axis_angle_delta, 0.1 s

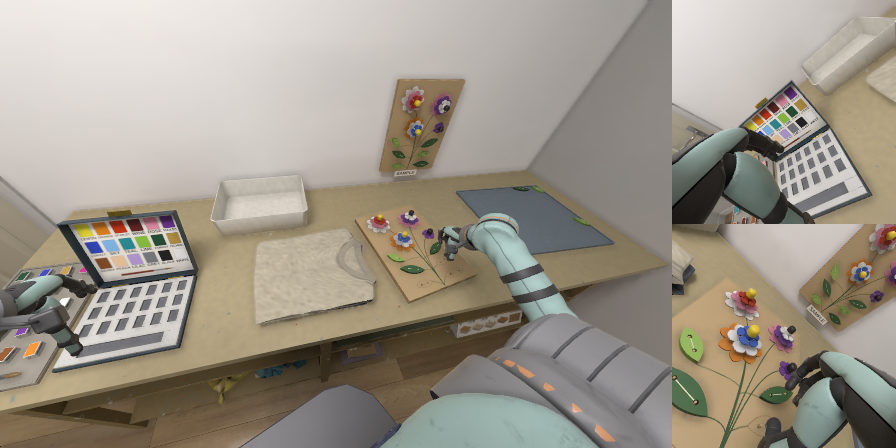R 309 -550 95, 0 -1 -100, 87 -49 0, 22, tips 13 16 91, 14 63 92, 6 36 62. L 419 207 253, 0 0 -100, -100 0 0, 81, tips 13 10 103, 18 -89 104, 3 -90 105. Base. Head -30 40. Camera 113 -41 607, 60 -38 -70, -50 -87 5

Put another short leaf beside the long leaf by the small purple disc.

right position: 0.1 -0.1 -0.1; rotation: 0.98 0.18 0.06 0.1; thumb: 0.0 0.0 0.0; index: 0.0 0.0 0.0; middle: 0.0 0.1 -0.1
left position: 0.1 -0.1 0.0; rotation: 1.00 0.04 0.08 0.1
base: -1.9 -3.6 1.5
